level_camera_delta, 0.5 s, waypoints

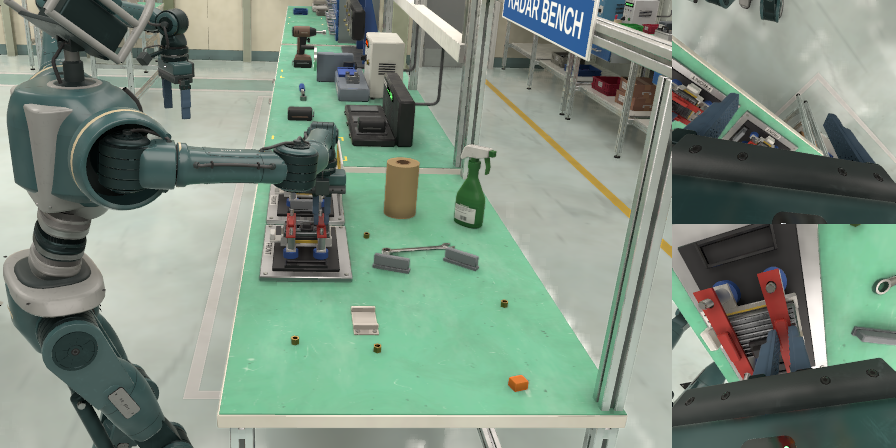R -13 676 1627, 1 100 0, 100 -1 4, 13. L -381 457 1788, 0 100 0, -54 0 84, 110. Base. Camera 1619, 1 39 92, 100 -3 0

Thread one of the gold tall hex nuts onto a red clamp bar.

R500497500500501500510 L500500500 B500500500
